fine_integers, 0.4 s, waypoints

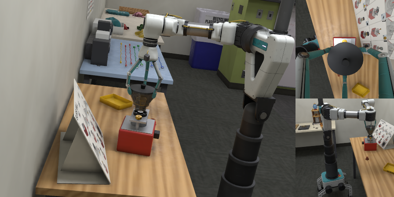R 527 -59 267, 0 0 -100, 66 -75 0, 103, tips 0 -56 199, 49 29 199, -52 30 199. Base. Camera 923 1397 772, -26 -91 -33, -96 23 14
52671,-5907,26693,-29377,-11104,-57,10266,0,-5580,19882,4927,2875,19940,-5209,3047,19932,0,0,0

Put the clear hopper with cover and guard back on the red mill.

52098,-7394,26176,-29401,-11115,53,8766,0,-3570,19774,2141,1192,19551,-2374,1345,19646,4,5,-2
